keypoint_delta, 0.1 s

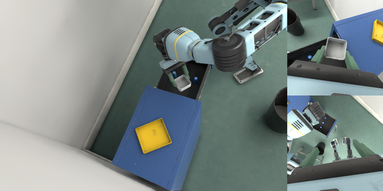R 20 553 706, 0 100 0, -37 0 93, 110. L -25 910 464, 26 76 -59, -87 -8 -48, 59. Camera 1562, -20 90 40, 98 22 0

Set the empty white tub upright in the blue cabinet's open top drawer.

R500500500 L500514507509501504504492495
